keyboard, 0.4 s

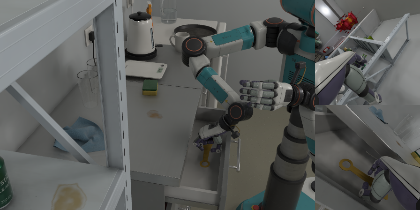R 200 862 1058, 1 100 0, -97 1 23, 8, tips 18 27 104, 18 67 106, 7 33 73, -8 29 66, -17 31 59. L 240 441 826, -97 -4 24, 21 37 90, 93, tips 15 10 122, 21 -103 119, 4 -105 123, -13 -106 119, -28 -101 98. Camera 1635, 0 52 85, 100 -1 0

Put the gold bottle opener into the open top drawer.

R> a6 f35 w2 x8 thumb 0 -1 1 L> w1
